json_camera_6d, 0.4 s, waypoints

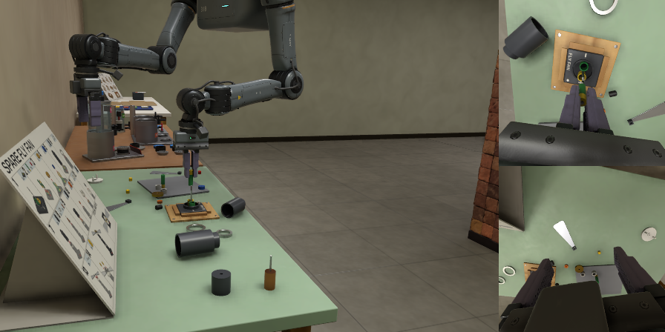R -471 -136 1284, -3 97 23, -61 -20 76, 94. L -171 20 1272, -3 97 23, -95 4 -31, 12. Base. Camera 438, 3 -97 -23
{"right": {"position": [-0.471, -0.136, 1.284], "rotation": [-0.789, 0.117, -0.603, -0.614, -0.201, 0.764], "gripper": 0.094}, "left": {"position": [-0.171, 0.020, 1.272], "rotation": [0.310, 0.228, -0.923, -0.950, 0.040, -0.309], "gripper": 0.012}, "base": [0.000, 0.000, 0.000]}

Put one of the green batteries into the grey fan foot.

{"right": {"position": [-0.471, -0.136, 1.284], "rotation": [-0.789, 0.117, -0.603, -0.614, -0.200, 0.764], "gripper": 0.094}, "left": {"position": [-0.173, 0.061, 1.282], "rotation": [0.309, 0.235, -0.922, -0.950, 0.045, -0.308], "gripper": 0.000}, "base": [0.000, 0.000, 0.000]}
